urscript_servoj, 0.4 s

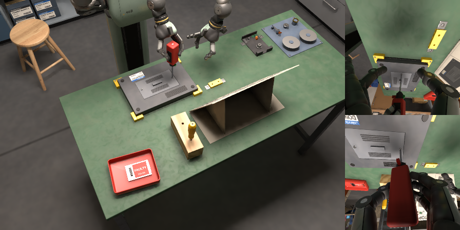R joints 141 8 -104 128 -65 7 111, 438 26 196, 51 8 -86, -16 99 0, 37, tips 0 -28 144, 23 23 146, 0 27 146, -23 21 146. L joints 117 60 -101 125 -73 25 -17, 436 186 136, 0 -34 -94, 100 2 -1, 66, tips 0 42 141, 23 -103 129, 0 -41 143, -23 -103 129. Torso joints 653. Base. Camera 1280 -409 1183, -47 25 -85, 45 89 1
servoj([2.4574, 0.1449, -1.8159, 2.2325, -1.1387, 0.1217, 1.9458]) # right
rq_move(179) # right
set_thumb([0.000, -0.028, 0.144]) # right
set_index([0.023, 0.023, 0.146]) # right
set_middle([0.000, 0.027, 0.146]) # right
set_ring([-0.023, 0.021, 0.146]) # right
servoj([2.0352, 1.0400, -1.7568, 2.1837, -1.2667, 0.4444, -0.3030]) # left
rq_move(122) # left
set_thumb([0.000, 0.042, 0.141]) # left
set_index([0.023, -0.103, 0.129]) # left
set_middle([0.000, -0.041, 0.143]) # left
set_ring([-0.023, -0.103, 0.129]) # left
set_torso([0.653])
set_base([0.000, 0.000, 0.0000])

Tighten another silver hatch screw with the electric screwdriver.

servoj([2.4949, 0.1777, -1.8031, 2.2327, -1.1272, 0.1586, 1.9020]) # right
rq_move(210) # right
set_thumb([0.000, -0.006, 0.137]) # right
set_index([0.023, 0.011, 0.143]) # right
set_middle([0.000, 0.012, 0.142]) # right
set_ring([-0.023, 0.013, 0.143]) # right
servoj([2.0351, 1.0418, -1.7570, 2.1864, -1.2663, 0.4431, -0.3024]) # left
set_thumb([0.000, 0.043, 0.141]) # left
set_index([0.023, -0.102, 0.129]) # left
set_base([0.000, 0.000, 0.0003])
